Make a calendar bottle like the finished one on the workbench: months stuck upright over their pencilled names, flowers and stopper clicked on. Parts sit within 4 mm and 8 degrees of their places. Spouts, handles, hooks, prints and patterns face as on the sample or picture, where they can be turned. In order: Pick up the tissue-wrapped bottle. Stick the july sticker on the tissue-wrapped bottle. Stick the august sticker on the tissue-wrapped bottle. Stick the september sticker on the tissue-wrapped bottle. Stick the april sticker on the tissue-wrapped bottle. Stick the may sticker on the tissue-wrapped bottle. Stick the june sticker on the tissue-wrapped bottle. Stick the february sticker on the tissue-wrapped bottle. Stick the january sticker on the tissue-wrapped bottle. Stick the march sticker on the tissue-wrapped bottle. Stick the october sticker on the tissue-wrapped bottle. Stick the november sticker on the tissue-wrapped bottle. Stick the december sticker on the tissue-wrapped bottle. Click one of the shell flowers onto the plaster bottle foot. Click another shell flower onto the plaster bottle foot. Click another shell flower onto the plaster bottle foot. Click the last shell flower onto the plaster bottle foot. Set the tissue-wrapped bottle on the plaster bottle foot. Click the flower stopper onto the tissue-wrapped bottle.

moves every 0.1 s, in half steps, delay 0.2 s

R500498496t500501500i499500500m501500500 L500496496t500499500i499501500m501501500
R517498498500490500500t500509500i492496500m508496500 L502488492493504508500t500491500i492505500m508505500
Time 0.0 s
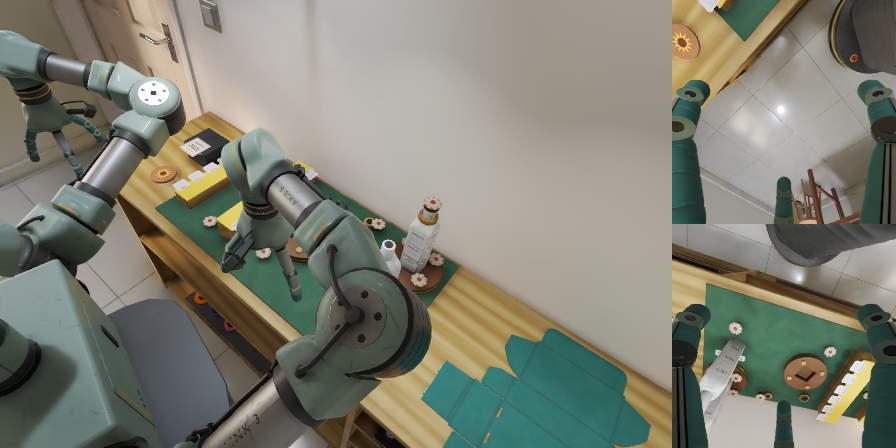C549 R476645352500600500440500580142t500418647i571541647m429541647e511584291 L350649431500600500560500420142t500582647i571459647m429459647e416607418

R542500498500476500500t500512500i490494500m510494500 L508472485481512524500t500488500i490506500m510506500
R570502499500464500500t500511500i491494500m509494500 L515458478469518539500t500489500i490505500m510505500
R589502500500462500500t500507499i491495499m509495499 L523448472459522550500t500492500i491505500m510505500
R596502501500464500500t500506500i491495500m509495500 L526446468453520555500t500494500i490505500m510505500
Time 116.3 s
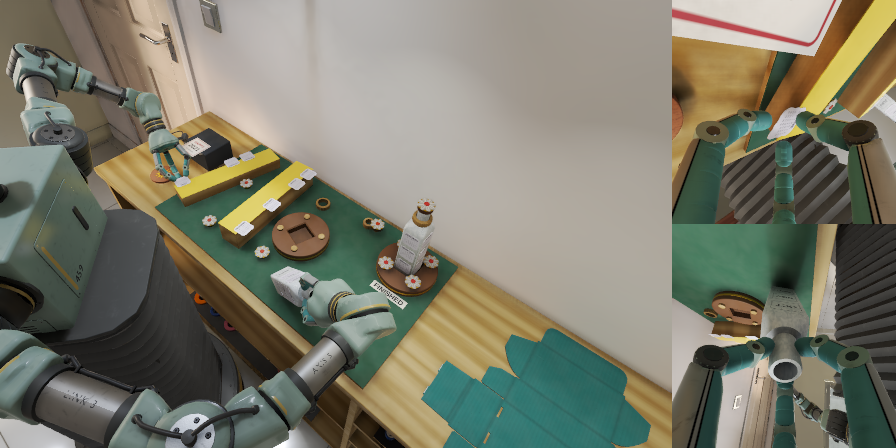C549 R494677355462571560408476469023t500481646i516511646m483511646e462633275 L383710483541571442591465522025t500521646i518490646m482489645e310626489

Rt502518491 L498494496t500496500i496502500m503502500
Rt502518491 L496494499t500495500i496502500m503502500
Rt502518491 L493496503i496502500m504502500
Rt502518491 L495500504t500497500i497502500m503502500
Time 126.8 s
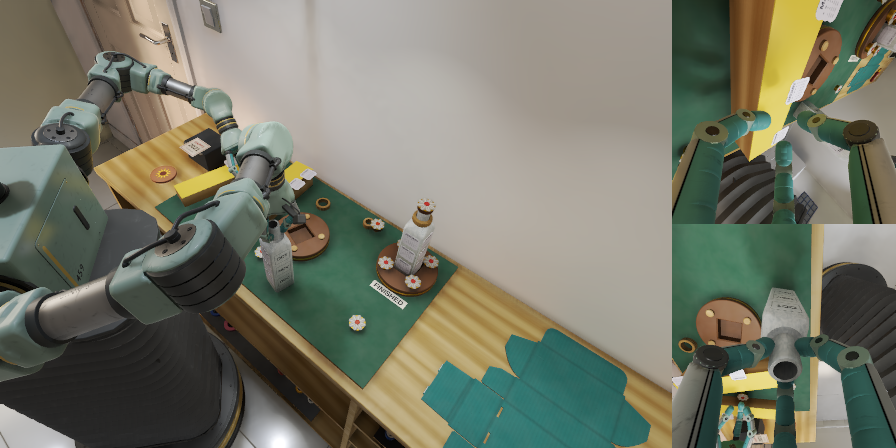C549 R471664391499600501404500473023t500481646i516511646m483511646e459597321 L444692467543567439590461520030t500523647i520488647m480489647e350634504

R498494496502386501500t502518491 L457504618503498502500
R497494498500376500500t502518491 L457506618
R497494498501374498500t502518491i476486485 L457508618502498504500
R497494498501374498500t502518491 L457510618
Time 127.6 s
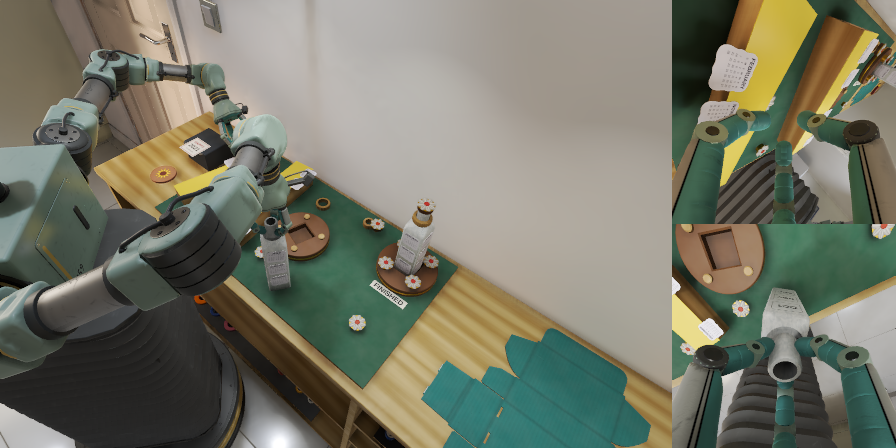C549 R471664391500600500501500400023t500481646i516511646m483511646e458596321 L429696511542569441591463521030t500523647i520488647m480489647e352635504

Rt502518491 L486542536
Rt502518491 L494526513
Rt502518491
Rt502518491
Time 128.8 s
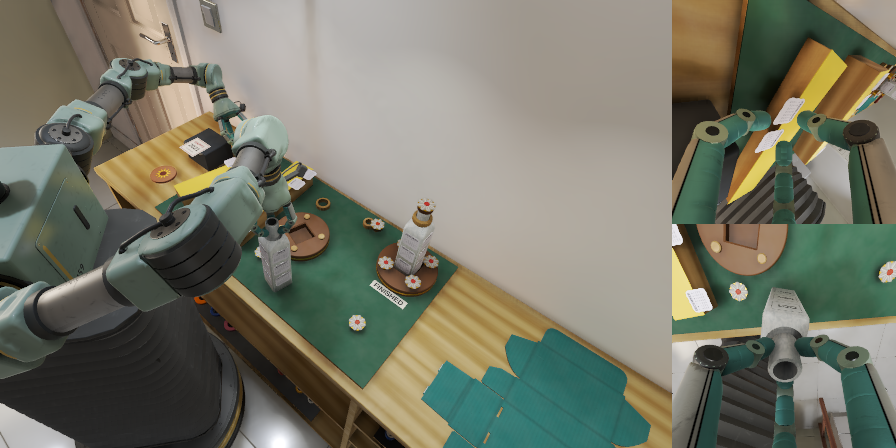C549 R472664389498600503523504403023t500481645i516511646m483511646e460598315 L426705522541571443591465522030t500523647i520488647m480489647e359640504

R550512415539500524500t502518491i476486485 L513518477
R549518420539500524500t502519490i477486485 L509516482t500497500i498502500m502501500
R548524421538500526500t502519491 L506512487t500497499i496503498m504503498
R547534423540500527500t502519491i477487486 Lt500497500i497502500m503502500
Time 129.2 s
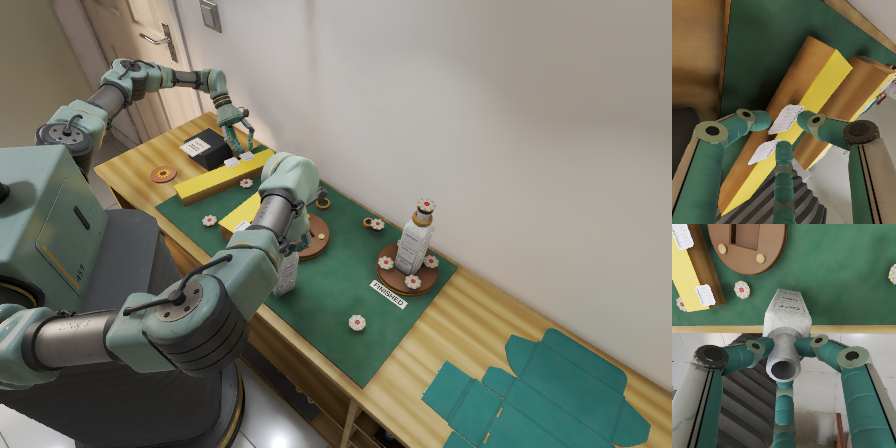C549 R480665376484595525521528406023t500481646i516510645m483511646e464609293 L429709518541571443591465522030t500523647i520488647m480489647e360641504

R547542423540500527500t502519490 L502500494i498501499m502501499
R546546425538500526500t502519490 Lt500498499i497502499m503502499
R539546435533500522500t502519490 L498494496t500495500i497502500m503502500
R529540450528500519500t502519490 Li498501501m502501501
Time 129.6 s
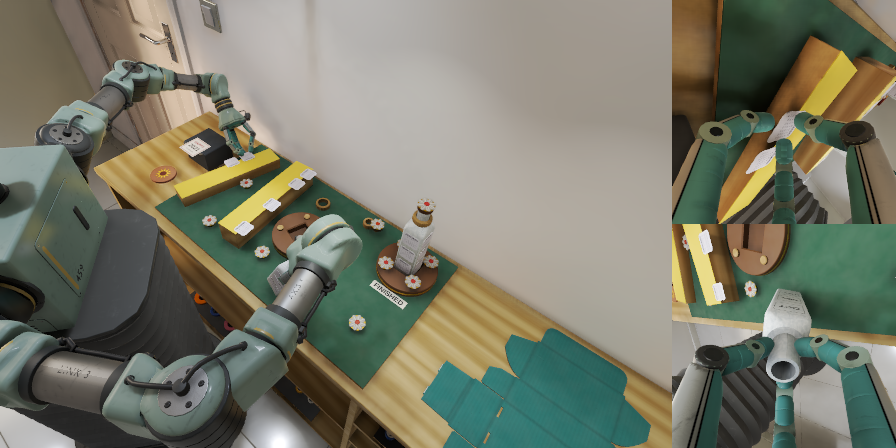C549 R489670363470583547514553416023t500481646i516510645m483511646e463624278 L430710517541571443591465522022t500520646i516491646m484491646e360641504

R516526470518500512500t502519490 L493496503i498501501m502501501
Rt502519490i478486486 L495498504t500496501i497502501m503502501
Rt502519490 L495500504t500499499i498501499m502501499
R494498501t502519490 Lt500496499i496503498m505503498
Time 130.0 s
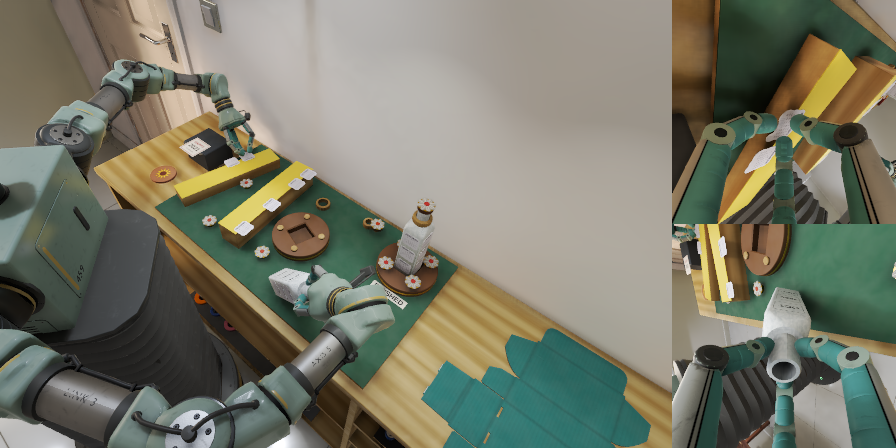C549 R494677355462571559508566426023t500481646i516511645m483511646e462632275 L430710517541571443591465522015t500515646i514492646m486492647e360641504

Rt502519490 Lt500498499i498501499m502501499
Rt502519490 L498496496t500497499i496502499m504502499
Rt502519490 Lt500497501i498501501m502501501
Rt502519490 Li498501501
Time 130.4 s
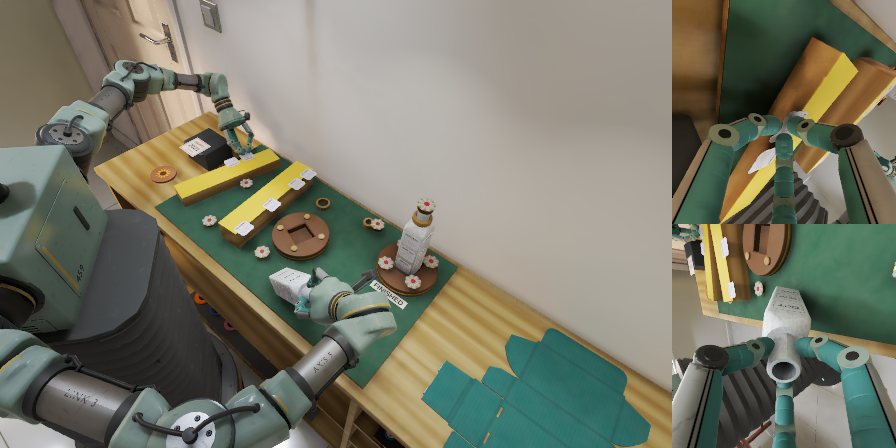C549 R494677355461571559507567426023t500481646i516511645m483511646e462632275 L430711518541571443591465522007t500511646i510494645m490494645e360641504

Rt502519490 Lt500497501i497501501m498498501
Rt502519490 Lt500499498i497502498m503501498
Rt502519490 Lt500498498i496502497
Rt502519490 Lt500496498i495503497m505503498
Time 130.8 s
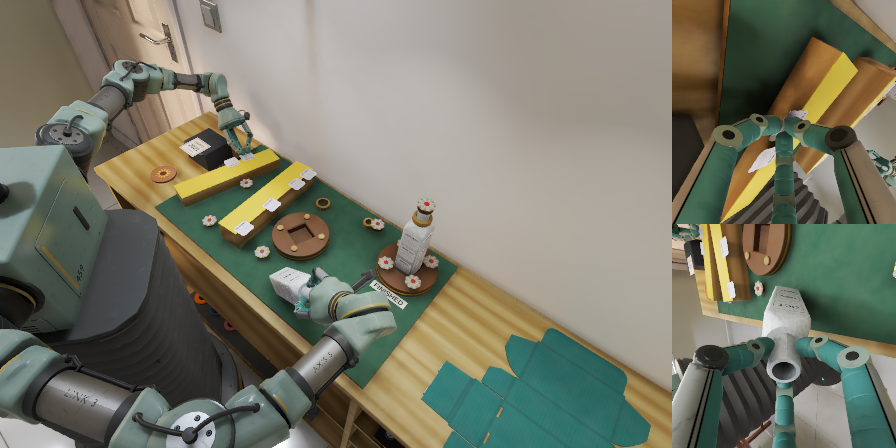C549 R494677355461571559507566426023t500481646i516511645m483511646e462632275 L429710518541571443591465522005t500509647i510495647m490495646e360641504

Rt502516492i481488489m524489486 L501494496
Rt501513494i486490493m521492489 L503492492
Rt501514494i483489491m522491488 L504486491i495502498
Rt501516492i479487487m524489485 L503480492
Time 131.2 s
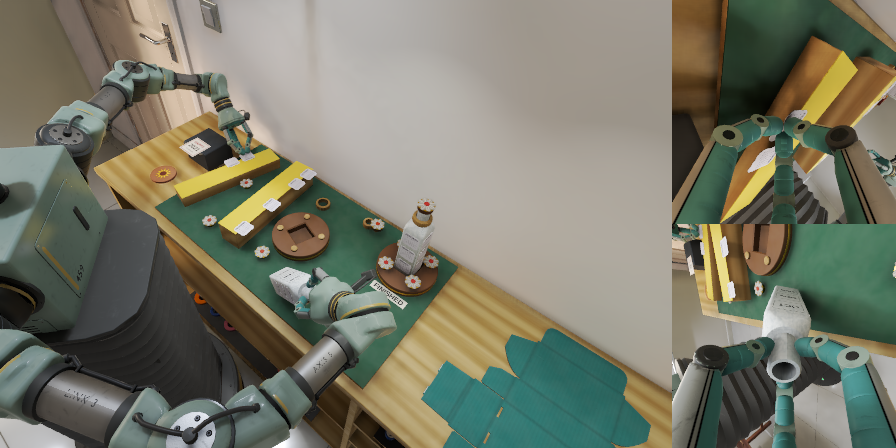C549 R494677355461571559507566426023t500481646i517511646m483511646e462632275 L430710517541571443591465522002t500508646i509495646m492495646e360641504

Rt502518491i476486485m526487484 L501468496
Rt502519490i475485484m527486482 L499454494
Rt502513494i482490491m520490489 L504440476498500496500
Rt501513494i484491492 L511436452496500495500
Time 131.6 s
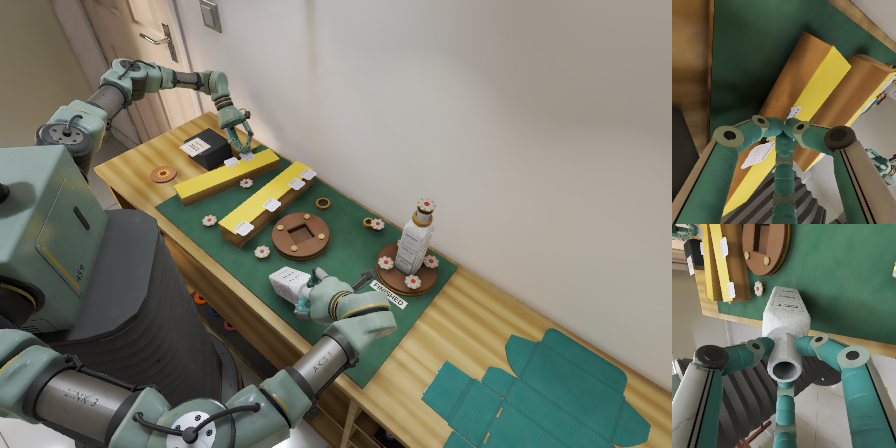C549 R494677355461571559507566426023t500481646i517510646m484512646e462632275 L430707517541571443591465522001t500508646i508495646m493496646e358639504

Rt501513494i482490491 L523444419493502493500
Rt502515493i480488489m522488487 L531456396492502494500
Rt501513494i482490490m519490489 L537470383492502494500
Rt501513494 L539476377492502494500
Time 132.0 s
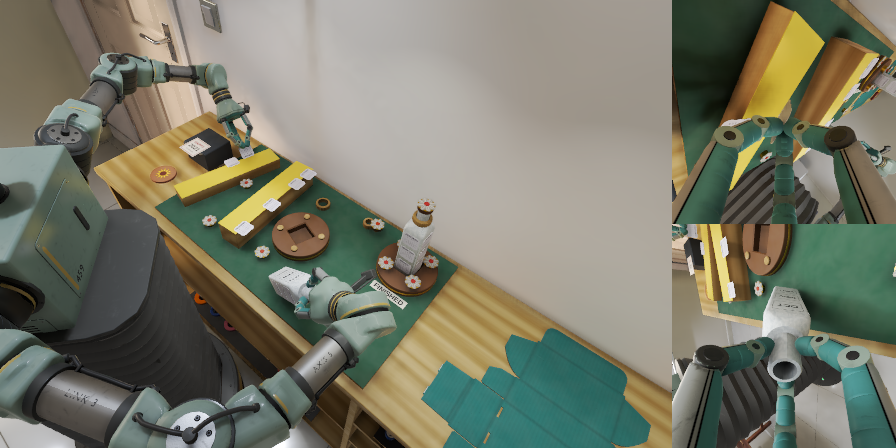C549 R494677355462571559507566426023t500481646i517510646m484512646e462632275 L433697507543568441590463522001t500508646i508495646m493496646e351635504

Rt501513494 L539480377492502494500
Rt501513494 L537480376492502494500
Rt502515493i480488489m522488487 L537480376493502493500
Rt501513494i482490491m520490489 L537482376493502493500
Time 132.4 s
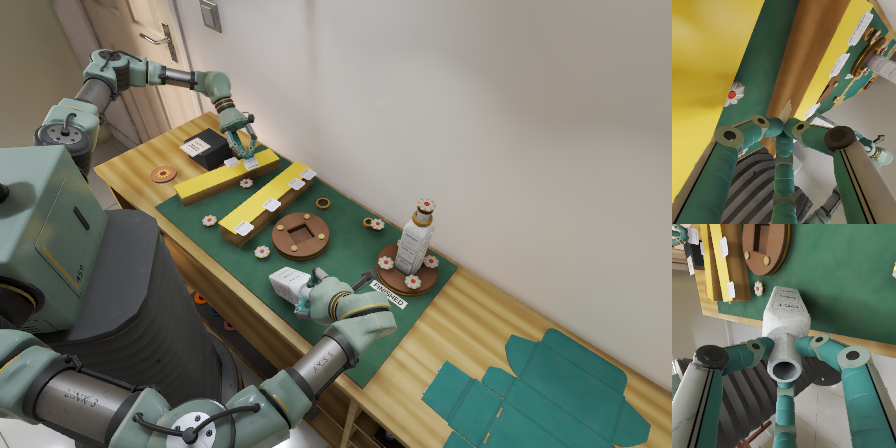C549 R494677355461571559507566426023t500481646i517511646m484512646e462632275 L440693486544564437589462523001t500508646i508495646m493496646e350634504

Rt502513494 L539484377494502494500
Rt502513494 L538484379493500496500
Rt502513494 L538484379493500496500
Rt502513494 L536484377493500496500
